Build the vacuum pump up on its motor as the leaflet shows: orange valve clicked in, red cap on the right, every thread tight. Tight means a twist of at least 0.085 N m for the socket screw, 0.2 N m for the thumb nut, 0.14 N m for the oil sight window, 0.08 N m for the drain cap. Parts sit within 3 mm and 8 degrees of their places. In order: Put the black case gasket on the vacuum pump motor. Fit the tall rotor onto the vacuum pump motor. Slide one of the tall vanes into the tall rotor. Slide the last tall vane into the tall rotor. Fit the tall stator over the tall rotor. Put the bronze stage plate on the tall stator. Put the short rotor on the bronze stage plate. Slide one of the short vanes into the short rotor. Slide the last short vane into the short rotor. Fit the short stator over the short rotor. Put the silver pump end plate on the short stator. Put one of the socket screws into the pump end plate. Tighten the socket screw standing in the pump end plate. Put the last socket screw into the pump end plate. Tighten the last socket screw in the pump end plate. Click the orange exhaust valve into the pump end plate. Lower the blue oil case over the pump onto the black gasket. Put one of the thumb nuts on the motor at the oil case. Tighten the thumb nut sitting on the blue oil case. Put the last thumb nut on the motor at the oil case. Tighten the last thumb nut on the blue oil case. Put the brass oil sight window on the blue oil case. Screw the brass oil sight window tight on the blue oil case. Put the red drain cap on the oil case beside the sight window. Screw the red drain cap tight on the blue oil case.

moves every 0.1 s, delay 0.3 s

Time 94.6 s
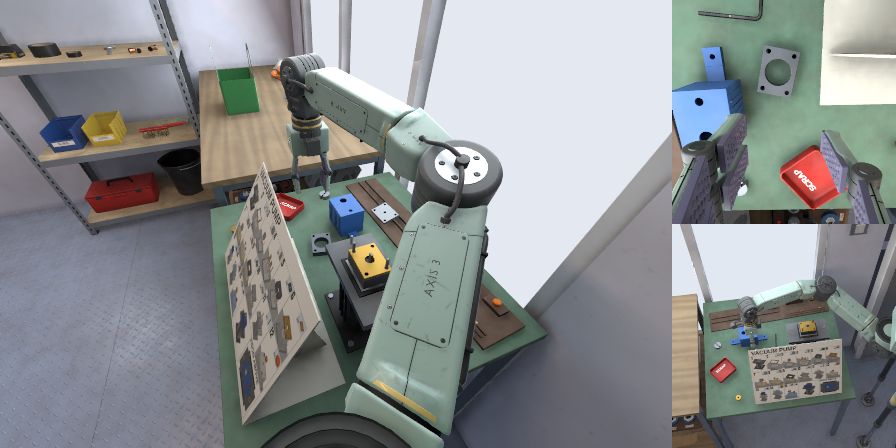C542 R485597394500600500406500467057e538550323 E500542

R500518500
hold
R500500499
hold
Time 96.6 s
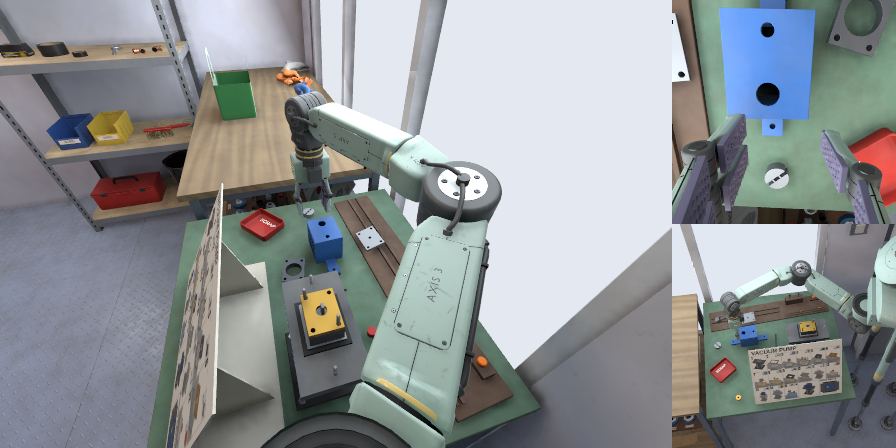C542 R485612394500600500406500467057e541557323 E500542

hold
hold
hold
hold
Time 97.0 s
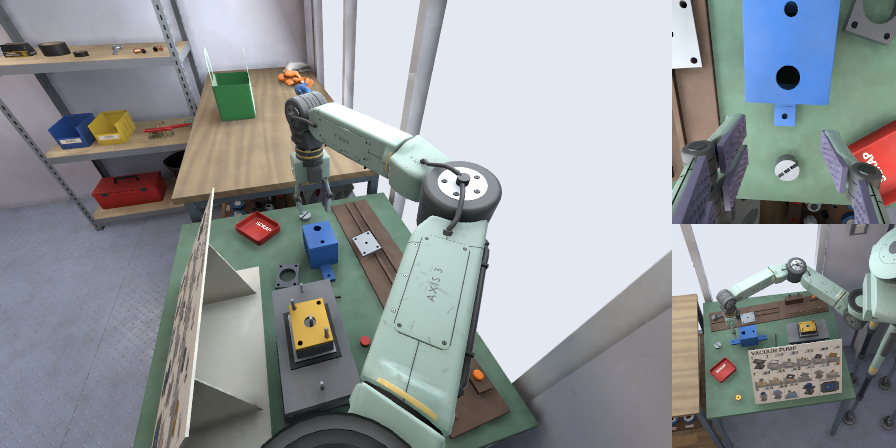C542 R485612394500600500406500467057e541557323 E500542

hold
R496505511502500501500
R491511523503500501500
R486518534505500501500
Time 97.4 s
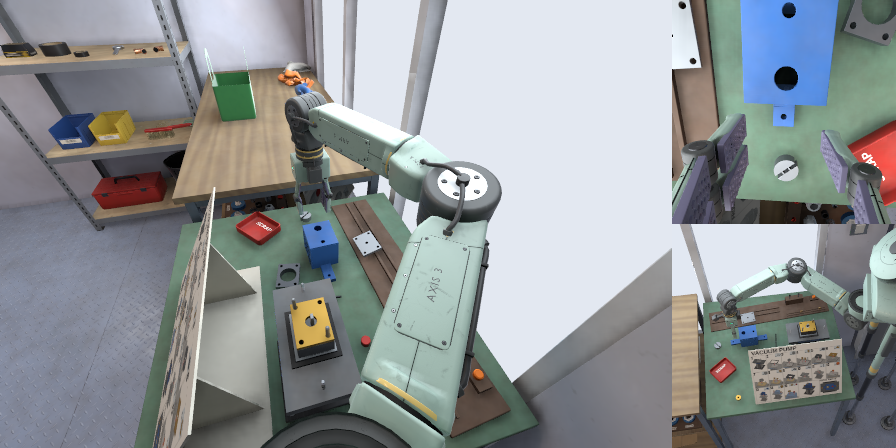C542 R485612394500600500406500467057e541557323 E500542

R484521540506500502500
R484521539507499502500
R487521532506499502500
R492522520504500501500
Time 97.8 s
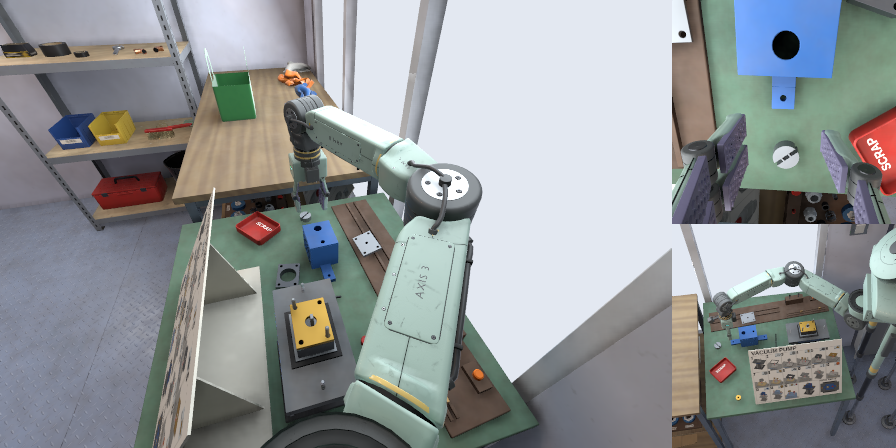C542 R482616402499600504406500467057e536560326 E500542

R497524509
R499516503
hold
hold
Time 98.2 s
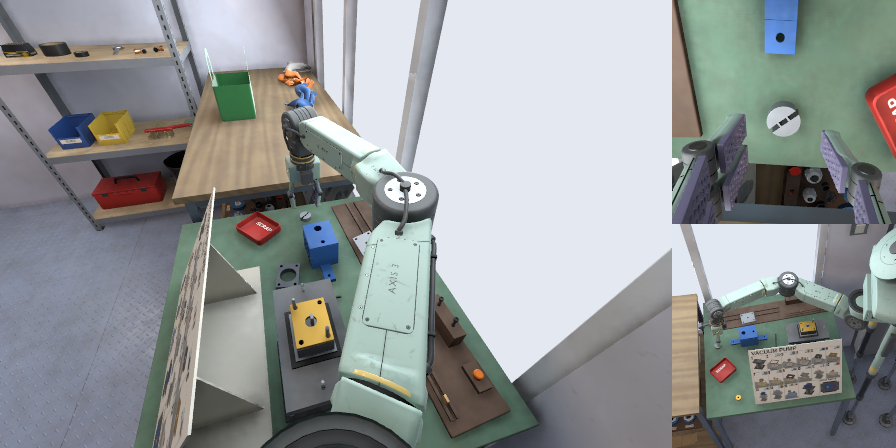C542 R477625415496599510406500466057e526566331 E500542

R500500500501500500500
hold
R500500500
R500501500
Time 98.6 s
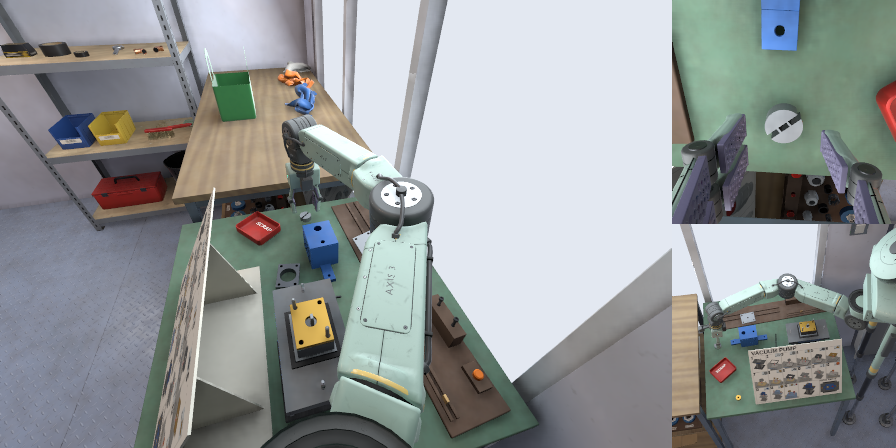C542 R476629416496599511406500467057e525568332 E500542

R499507502500502500500
R499514503500503500500
R498516503500503500500
R499515502
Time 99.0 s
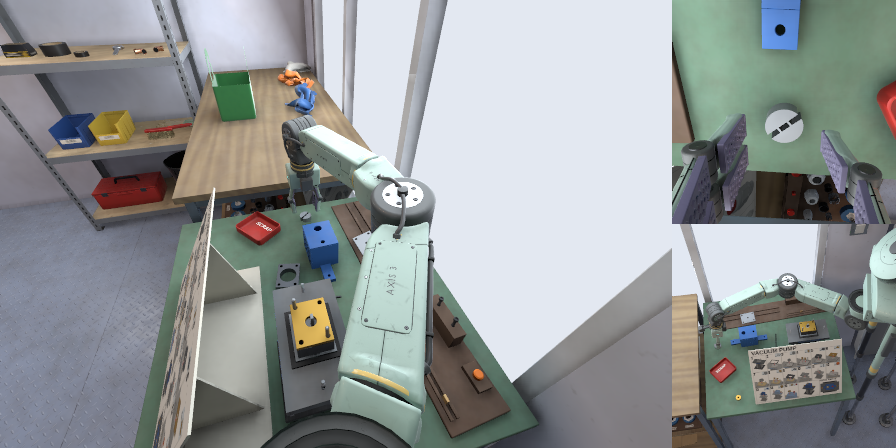C542 R476629416496599512406500467057e526568331 E500542

R500513501
R501512500
R500508500
R500503500
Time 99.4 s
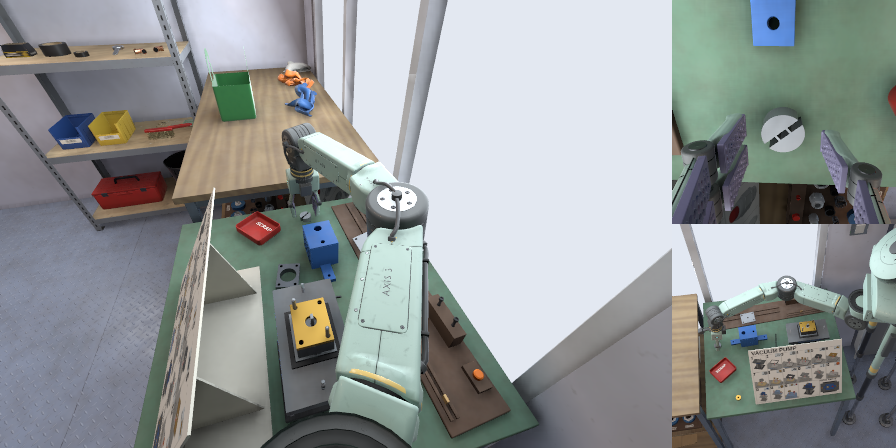C542 R476635417496599512405500470057e524571332 E500542

hold
R500500500500500500460
R500500500500500500460
R500500500500500500460
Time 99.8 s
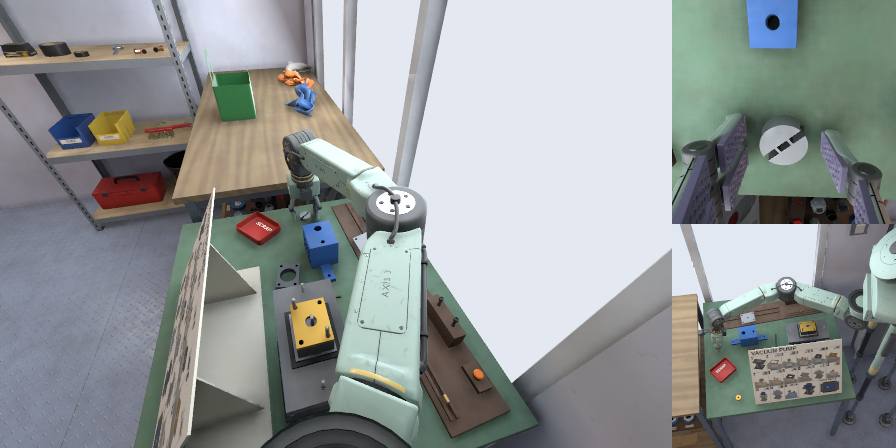C542 R476638417497599512405500470057e524573332 E500542

R500500500500500500460
R500500500500500500460
R500500500500500500462
hold
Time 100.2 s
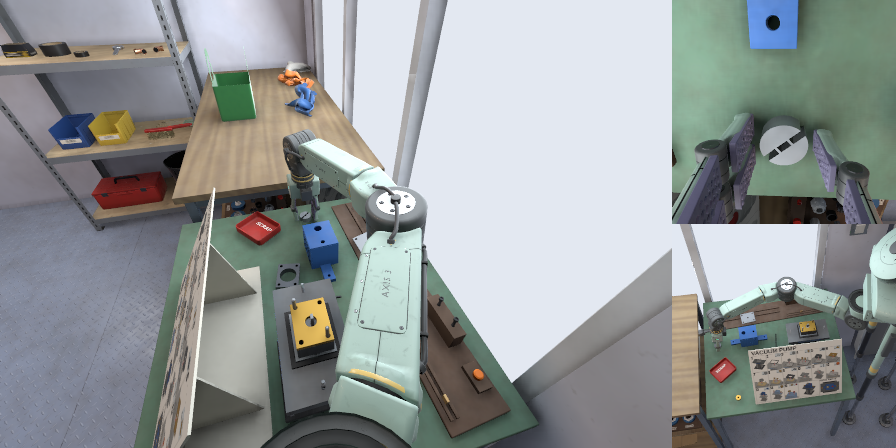C542 R476638417497599512405500470041e524573332 E500542

hold
hold
hold
R500486500
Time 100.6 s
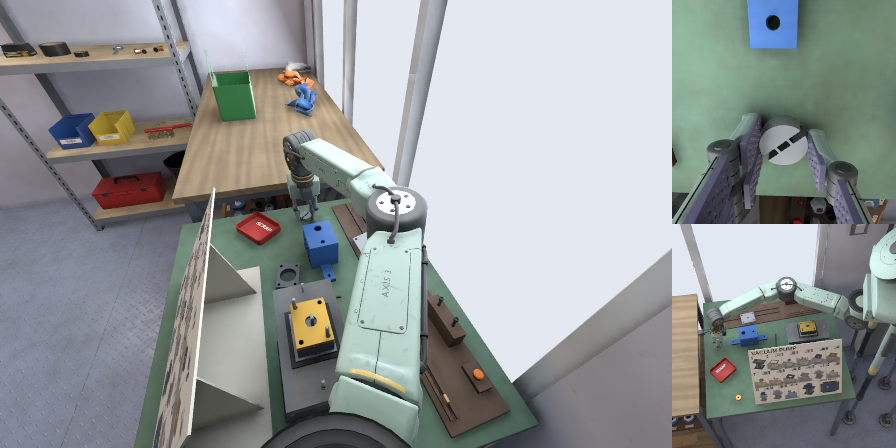C542 R476638417497599512405500470034e524573332 E500542

R501473499
R506463494499499500500
R512462488498498500500
R520462482497497499500
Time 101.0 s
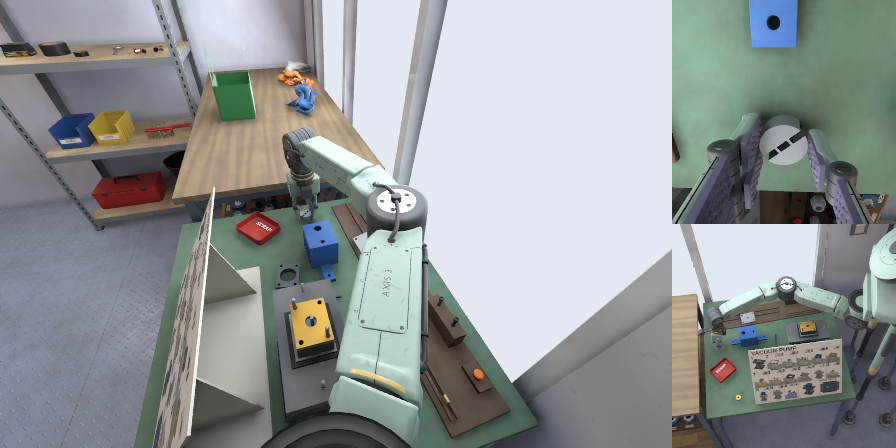C542 R476635417496599512405500470034e525572332 E500542

R527463477496496498500
R529464473495496498500
R530464472495496499500
R530464473495496499500
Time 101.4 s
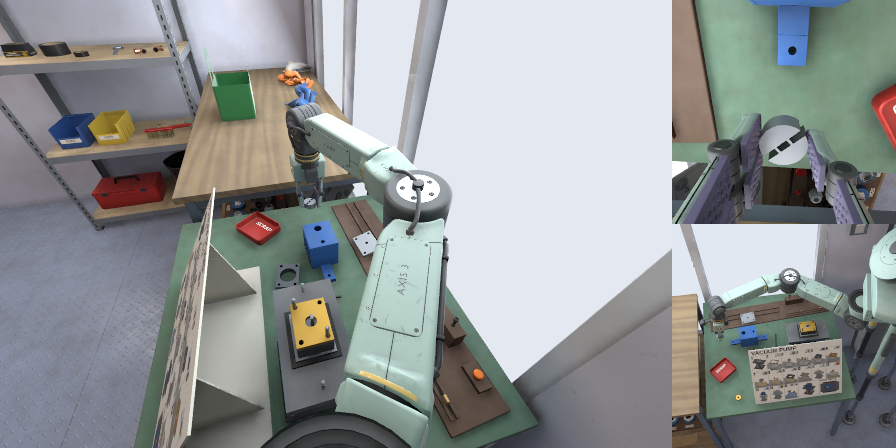C542 R482620411497599510406500467034e530564329 E500542

R529465475495496499500
R523471479496496499500
R517479484497497499500
R510489490
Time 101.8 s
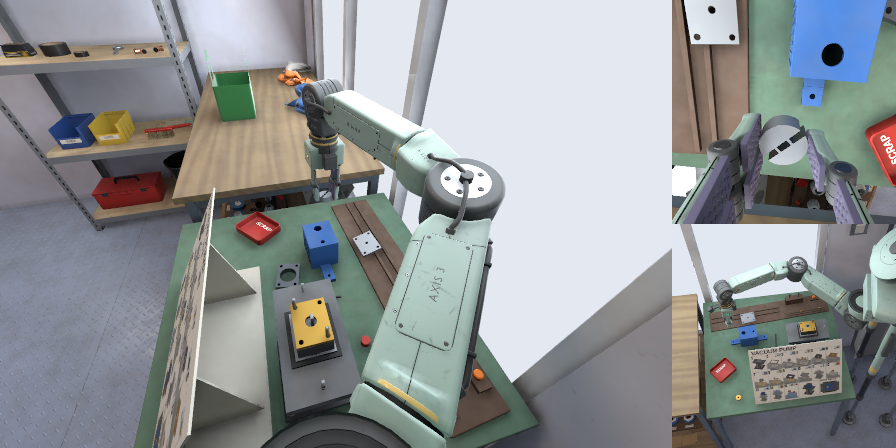C542 R494605400499600504408500462034e541555323 E500542

hold
R500500500
hold
hold
